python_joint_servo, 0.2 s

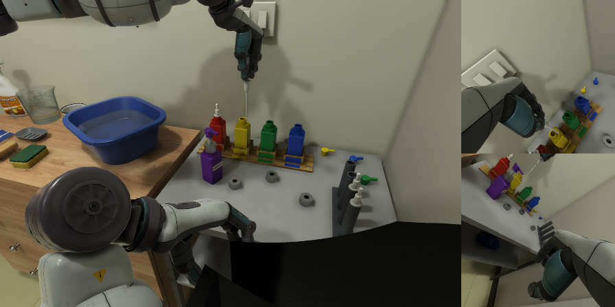R joints 16 -5 -52 138 -67 -115 19, 377 -19 910, 0 -39 -92, 95 -29 12, 50, tips 22 23 154, 30 93 155, 6 93 154. L joints 112 43 -85 97 64 -67 47, 835 138 1084, 0 -1 -100, -98 19 0, 0, tips 22 -47 153, 31 -65 155, 5 -66 155. Torso joints 477. Base. Camera 163 -145 1306, 74 37 -57, 44 -90 -2
right.servo_j([0.287, -0.082, -0.909, 2.416, -1.178, -2.009, 0.327])
right.gripper.move(0.050)
right.move_thumb(0.022, 0.023, 0.154)
right.move_index(0.030, 0.093, 0.155)
right.move_middle(0.006, 0.093, 0.154)
left.servo_j([1.952, 0.757, -1.486, 1.685, 1.114, -1.163, 0.814])
left.gripper.move(0.000)
left.move_thumb(0.022, -0.047, 0.153)
left.move_index(0.031, -0.065, 0.155)
left.move_middle(0.005, -0.066, 0.155)
torso.move(0.477)
base.move(0.000, 0.000, 0.000)

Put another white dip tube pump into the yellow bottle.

right.move_index(0.030, 0.092, 0.155)
right.move_middle(0.006, 0.094, 0.154)
left.servo_j([1.938, 0.771, -1.486, 1.672, 1.105, -1.147, 0.798])
left.gripper.move(0.001)
left.move_thumb(0.023, -0.055, 0.150)
left.move_index(0.029, -0.060, 0.153)
left.move_middle(0.006, -0.062, 0.153)
